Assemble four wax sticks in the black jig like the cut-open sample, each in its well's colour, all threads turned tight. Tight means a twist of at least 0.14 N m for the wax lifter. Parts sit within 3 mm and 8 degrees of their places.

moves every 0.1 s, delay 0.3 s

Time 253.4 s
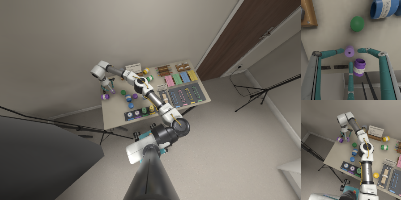C569 R403732364500600500469500405053t500467700i528516699m471517700e487658334

R500500498
hold
hold
hold
hold
hold
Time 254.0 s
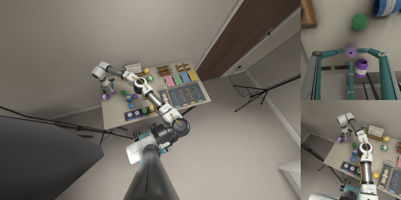C569 R402734364500600500468500405053t500467700i528516699m471517700e487659334

hold
R501501498
R501504498
R501511498
R500516498
R500516498
R500511498
R500507499
R500505498
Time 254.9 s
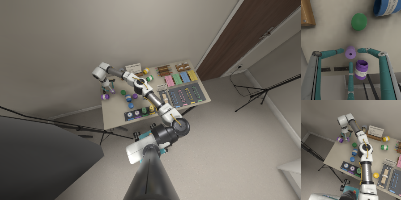C569 R403737364500600500468500405053t500467700i528516699m471517700e487661334

hold
R500501498
hold
hold
Rt500506500i496498501m505497500
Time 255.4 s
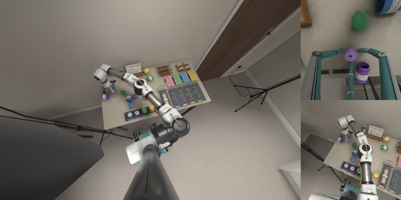C569 R403741364500600500468500405053t500467700i528516699m471517700e487663333

hold
Rt500506500i496498500m505497500
Rt500506500i495497500m505497500
Rt500506500i495497500m505497500
Rt500506500m505497500
Rt500502499i498499499m502499499
